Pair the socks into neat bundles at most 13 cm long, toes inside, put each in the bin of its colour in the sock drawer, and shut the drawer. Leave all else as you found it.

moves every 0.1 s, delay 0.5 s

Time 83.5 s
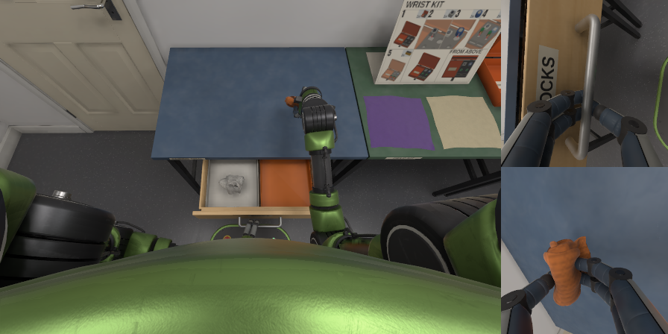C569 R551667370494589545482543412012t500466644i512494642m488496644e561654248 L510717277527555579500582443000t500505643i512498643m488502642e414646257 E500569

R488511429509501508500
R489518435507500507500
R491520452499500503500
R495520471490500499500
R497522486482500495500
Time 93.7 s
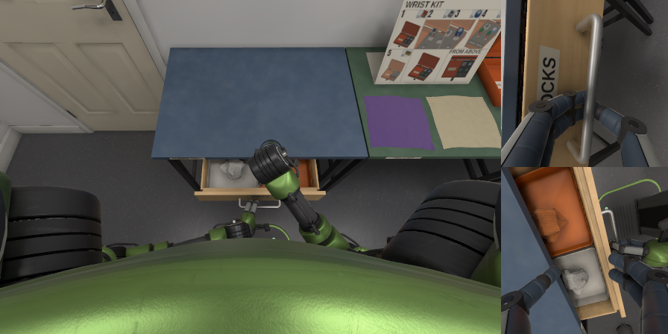C569 R523674316499600500478500402063t500459645i512540647m488540647e569653240 L510717299527555579499582443000t500505643i512501642m488502642e416647242 E500569

L499496534
L500495527
L500495523
L500495520
R500499499 L500495514
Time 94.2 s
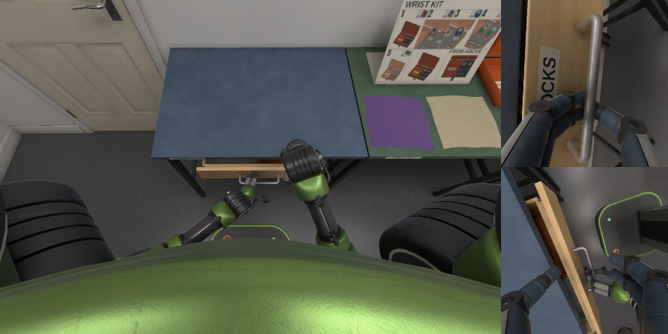C569 R540674316500600500478500402063t500459645i512540647m488540647e571650227 L510717323527555579499582443000t500505643i512501641m488502642e430650235 E500569

L500495507t500474483
L500495501t500482489i500505497m500506496
L500495498t500496498i500495502m500494502
L500495495t500516503i500479505m500478505
L500496493t500522503i500477505m500472505
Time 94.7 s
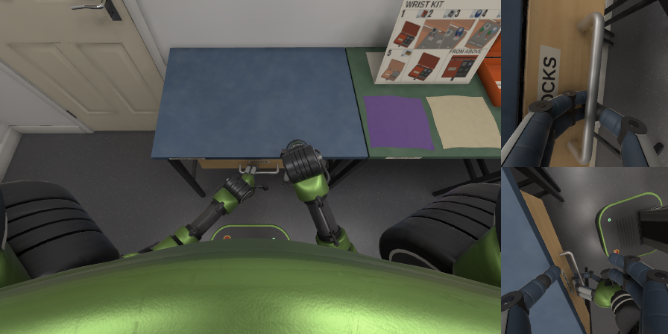C569 R540674316500600500478500403063t500459645i512540647m488540647e571650227 L510717334527555579499582443000t500505642i512501641m488502642e438652238 E500569

L500498490t500523502i500479504m500466505
L499500488t500513500i500483502m500467503
L497496483t500503500i500486502m500469503
L494491476t500499500i500488500m500471502
L491486468t500507500i500488500m500466500
